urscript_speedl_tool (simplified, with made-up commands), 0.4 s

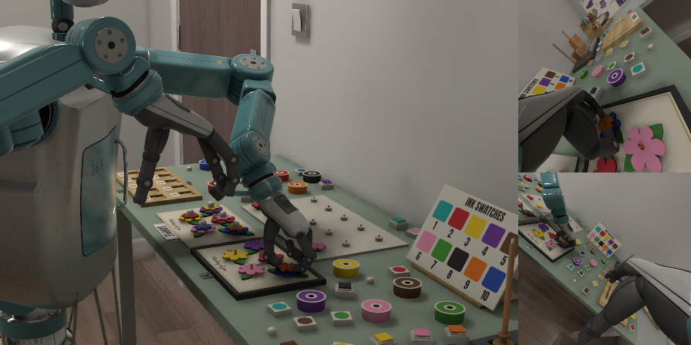R -98 301 993, 0 100 0, 91 0 41, 96, tips 15 -12 123, 21 106 124, 4 106 125. L 54 548 1310, 0 100 0, -81 0 58, 13, tips 17 -26 107, 17 -65 108, 6 -44 70. Base. Camera 564, 0 27 96, 100 0 0

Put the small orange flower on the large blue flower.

right: speedl(in_tool([0.000, 0.000, 0.000, 0.00, 0.00, 0.00]), a=5)
right: rq_move(0)
right: set_thumb([0.000, 0.000, 0.000])
right: set_index([0.000, 0.000, 0.000])
right: set_middle([0.000, 0.000, 0.000])
left: speedl(in_tool([0.000, 0.000, 0.004, 0.00, 0.00, 0.00]), a=5)
left: rq_move(209)
left: set_thumb([0.000, 0.011, 0.000])
left: set_index([-0.001, -0.010, 0.002])
left: set_middle([0.000, 0.000, 0.000])
set_base([0.000, 0.000, 0.000])
